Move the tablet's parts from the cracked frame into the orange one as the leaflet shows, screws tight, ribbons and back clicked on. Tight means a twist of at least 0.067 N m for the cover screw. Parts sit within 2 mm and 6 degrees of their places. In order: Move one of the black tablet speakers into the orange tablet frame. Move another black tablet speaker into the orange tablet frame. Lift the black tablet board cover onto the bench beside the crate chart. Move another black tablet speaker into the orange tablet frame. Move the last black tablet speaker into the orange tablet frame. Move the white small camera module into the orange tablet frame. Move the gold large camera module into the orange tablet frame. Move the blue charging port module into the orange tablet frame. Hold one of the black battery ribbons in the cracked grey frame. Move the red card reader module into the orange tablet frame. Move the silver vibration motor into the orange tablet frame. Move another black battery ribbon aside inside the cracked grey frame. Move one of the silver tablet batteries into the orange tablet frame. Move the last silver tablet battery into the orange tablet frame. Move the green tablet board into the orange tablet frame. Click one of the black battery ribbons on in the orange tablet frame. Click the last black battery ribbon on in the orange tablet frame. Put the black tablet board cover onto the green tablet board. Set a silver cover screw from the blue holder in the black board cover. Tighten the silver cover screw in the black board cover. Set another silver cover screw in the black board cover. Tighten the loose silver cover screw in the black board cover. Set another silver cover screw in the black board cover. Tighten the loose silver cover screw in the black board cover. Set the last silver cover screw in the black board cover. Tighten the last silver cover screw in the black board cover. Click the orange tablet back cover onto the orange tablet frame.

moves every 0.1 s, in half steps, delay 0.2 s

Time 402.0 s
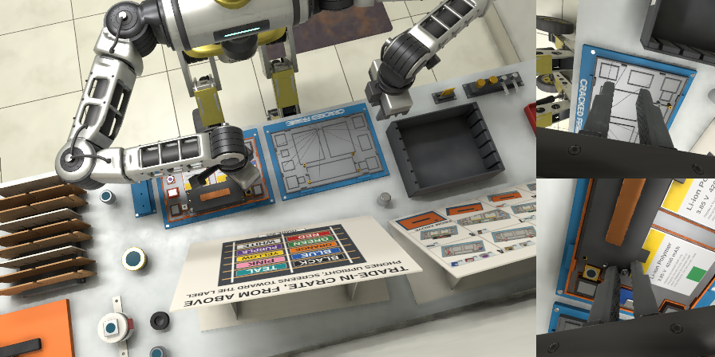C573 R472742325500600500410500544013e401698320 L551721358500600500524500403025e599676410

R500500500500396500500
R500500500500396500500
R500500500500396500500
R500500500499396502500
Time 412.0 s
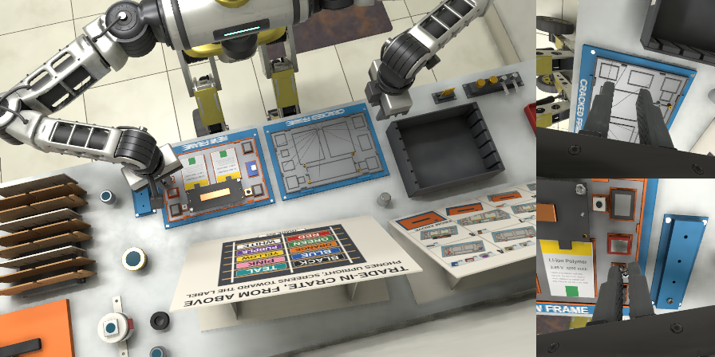C573 R435738322499600500414500449008e368696337 L551721358500600500524500403025e599676410

R591498483
R589500487e582496453
R582500488
R571500488
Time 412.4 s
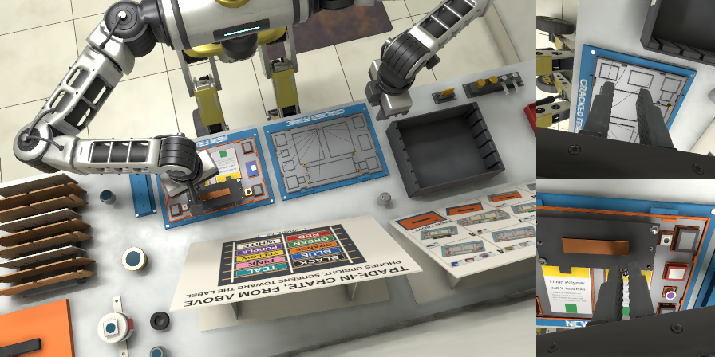C573 R454738318499600501414500449008e387697325 L551721358500600500524500403025e599676410

R559502489
R545502492
R536504494
R526506496
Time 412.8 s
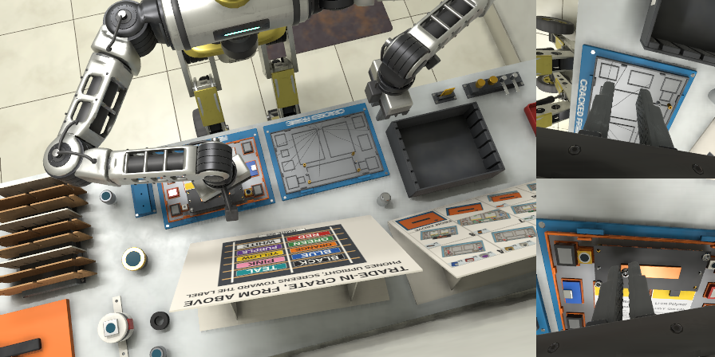C573 R469738316499600501414500449008e399696320 L551721358500600500524500403025e599676410

R519510497
R510510498
R505506498
R503502499498500499500
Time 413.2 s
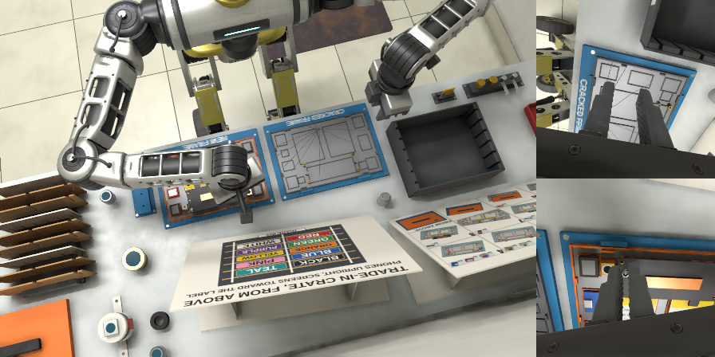C573 R474739315500600500414500449008e403697319 L551721358500600500524500403025e599676410

hold
hold
hold
hold
